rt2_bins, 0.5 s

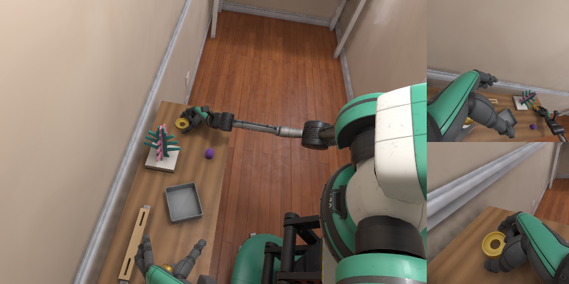R 607 -415 16, 69 28 -66, 37 -93 0, 48, tips 15 4 125, 15 91 126, 6 44 74, -10 40 66, -21 39 59. L 444 197 376, 10 -89 -45, -98 -18 13, 96, tips 15 12 123, 21 -106 124, 4 -106 125, -13 -107 122, -28 -104 102. Camera 367 396 1016, 8 -60 -80, -97 -24 9

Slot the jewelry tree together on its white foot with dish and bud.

0 128 128 127 128 128 128 144 128 127 127 128 127 127 128 128 128 129 128 129 128 128 130 128 128 128 128 128 128 0 128 128 128 128 128 128 128 128 128 128 128 128 128 128 128
